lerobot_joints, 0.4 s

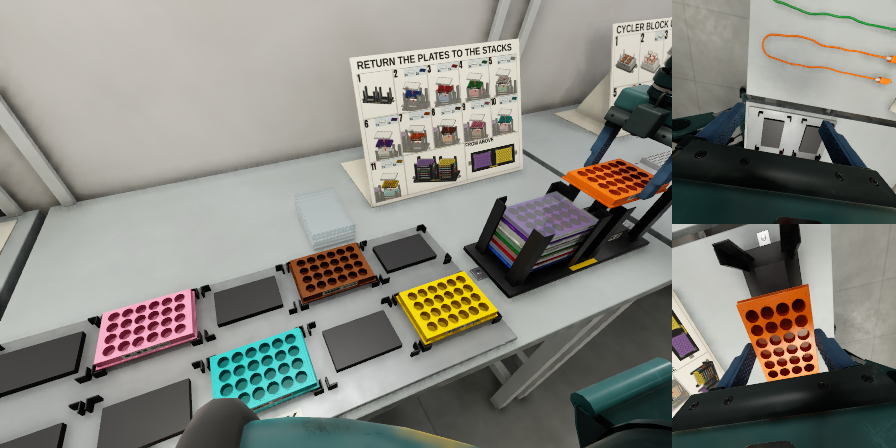R joints 96 88 -81 83 -91 105 -98, 367 -583 154, -1 1 -100, -100 -5 0, 80. L joints 92 98 -73 122 -80 108 -64, 290 436 164, -2 1 -100, 100 0 -2, 104. Torso joints 361. Base. Head -18 43. Camera 108 -26 437, 70 -23 -68, -31 -95 0
{"right_j1.pos": 96.2, "right_j2.pos": 87.9, "right_j3.pos": -81.1, "right_j4.pos": 82.8, "right_j5.pos": -91.2, "right_j6.pos": 105.3, "right_j7.pos": -98.2, "right_grip.pos": 72, "left_j1.pos": 92.0, "left_j2.pos": 98.0, "left_j3.pos": -72.7, "left_j4.pos": 121.9, "left_j5.pos": -80.0, "left_j6.pos": 107.5, "left_j7.pos": -64.5, "left_grip.pos": 94, "t1.pos": 361.2, "forward.pos": 0.0, "left.pos": 0.0, "turn_left.pos": 0.0, "pan.pos": -18.0, "tilt.pos": 42.9}

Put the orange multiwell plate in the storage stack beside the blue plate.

{"right_j1.pos": 98.3, "right_j2.pos": 84.2, "right_j3.pos": -83.7, "right_j4.pos": 68.1, "right_j5.pos": -94.8, "right_j6.pos": 104.0, "right_j7.pos": -109.7, "right_grip.pos": 63, "left_j1.pos": 97.2, "left_j2.pos": 98.0, "left_j3.pos": -78.2, "left_j4.pos": 122.1, "left_j5.pos": -80.7, "left_j6.pos": 107.6, "left_j7.pos": -64.5, "left_grip.pos": 94, "t1.pos": 365.0, "forward.pos": 0.0, "left.pos": 0.0, "turn_left.pos": 0.0, "pan.pos": -18.0, "tilt.pos": 42.9}
